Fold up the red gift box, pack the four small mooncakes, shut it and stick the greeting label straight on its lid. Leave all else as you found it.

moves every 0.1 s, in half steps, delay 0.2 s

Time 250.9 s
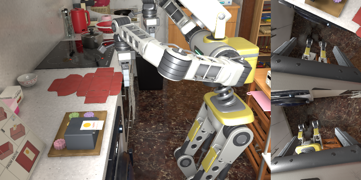C528 R511604558500600500488500599110e532561626 L483618490500600500488500599110e524580433

hold
B500500498
B500500492
B500500485
B500500477
B500500469
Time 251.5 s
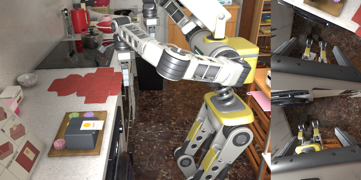C528 R512604559500600500489500599110e533561626 L482618492500600500489500599110e523580434

R500500502 L500500502 B500500462
B500500456
B500500449
B500500443
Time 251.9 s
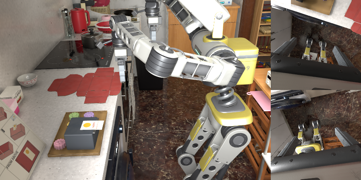C528 R517604568500600500501500600110e547562633 L479618505500600500501500600110e512580443

B500500438
L501500502 B500500433
B500500429
B500500426
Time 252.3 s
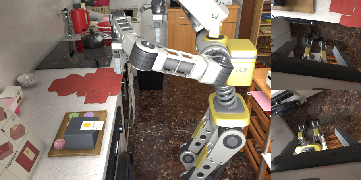C528 R525604580500600500518500598110e562562638 L477618524500600500518500598110e502580455

B500500423
B500500420
B500500419
R503500500 B500500419
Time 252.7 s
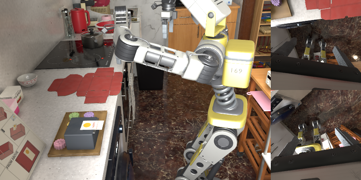C528 R539604593500600500540500592110e588562641 L480618550500600500540500592110e488580477

B500500419
R500500500 B500500419
B500500420
B500500423
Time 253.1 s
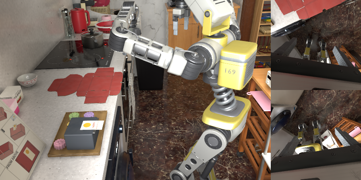C528 R560604605500600500564500577110e624562636 L492618580500600500564500577110e478580511

B500500426
B500500430
B500500434
B500500439
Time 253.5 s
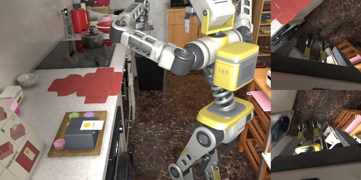C528 R577604610500600500578500562110e644562629 L505618599500600500578500562110e477580531

B500500444
B500500450
B500500457
R498500499 L498500499 B500500463
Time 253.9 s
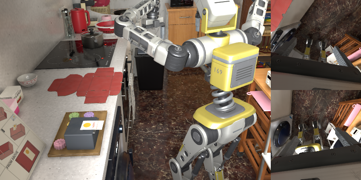C528 R595604611500600500589500545110e666562614 L521618615500600500589500545110e482580557

B500500470
B500500478
B500500486
R498500500 L498500500 B500500493
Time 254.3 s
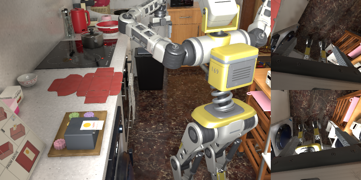C528 R602604610500600500593500537110e672562608 L529618620500600500593500537110e485580565

B505500498
B516500500
B531500500
B544500500
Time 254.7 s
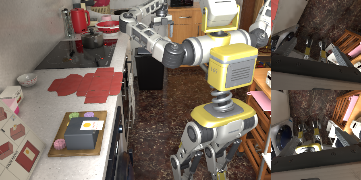C528 R602604612500600500594500535110e673562608 L530618623500600500594500535110e484580571

B553500500
B558500500
B558500500
B555500500
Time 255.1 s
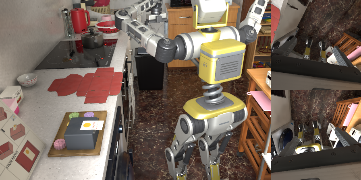C528 R596604630500600500594500535110e668562622 L523618642500600500594500535110e479580585

B548500500
B538500500
B524500500
B510500500
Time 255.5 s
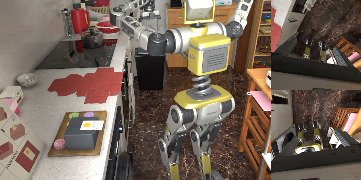C528 R587604654500600500594500535110e658562649 L514618666500600500594500535110e469580612

B501500504
B498500511
B499500520
B500500529
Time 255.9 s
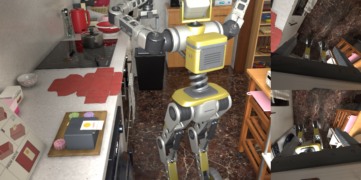C528 R585604656500600500593500536110e656562652 L513618667500600500593500536110e468580614

R498500502 L498500500 B501500538
B501500545
B501500552
L498500499 B500500559
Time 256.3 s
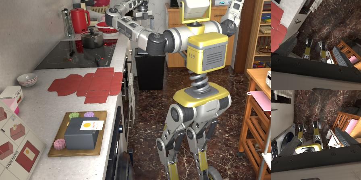C528 R577604657500600500589500545110e649562658 L504618660500600500589500545110e465580604

B500500565
B500500569
B500500573
B500500576
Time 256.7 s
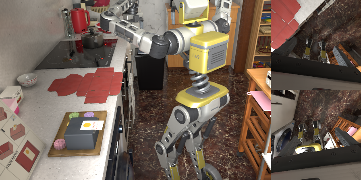C528 R558604655500600500578500563110e627561674 L486618643500600500578500563110e460580578

B500500579
B500500580
R498500499 B500500580
B500500579
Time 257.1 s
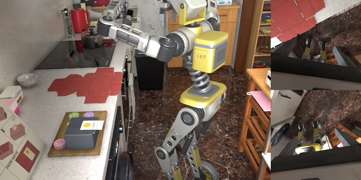C528 R541604650500600500563500578110e608561682 L473618623500600500563500578110e460580558

B500500577
B500500575
B500500571
B500500567
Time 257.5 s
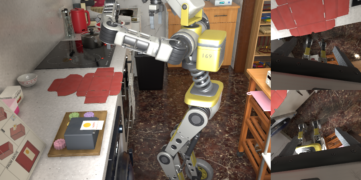C528 R522604640500600500542500591110e579561687 L463618598500600500542500591110e467580531

R501500502 B500500561
B500500555
B500500548
B500500541
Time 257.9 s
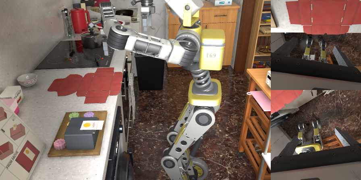C528 R510604629500600500523500597110e555561686 L460618575500600500523500597110e478580510

B500500533
L501500502 B500500525
R503500501 B500500516
hold
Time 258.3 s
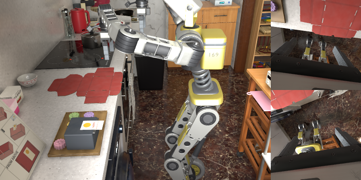C528 R503604621500600500511500599110e541561683 L460618562500600500511500599110e486580498

R501500502 L501500502
hold
hold
hold
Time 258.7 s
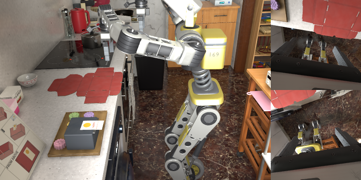C528 R503604620500600500509500600110e538562682 L461618560500600500509500600110e489580496

E506497
E526487
E554473
E576462
E578460
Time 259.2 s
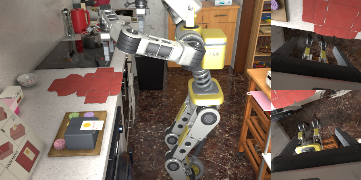C528 R503604620500600500509500600110e538562682 L461618560500600500509500600110e489580496

E558470
hold
hold
hold
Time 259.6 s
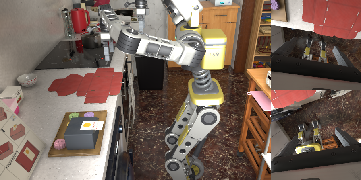C528 R503604620500600500509500600110e538562682 L461618560500600500509500600110e489580496

hold
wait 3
L500508496
L497532486500496500500
L496562472500492500500e497548468
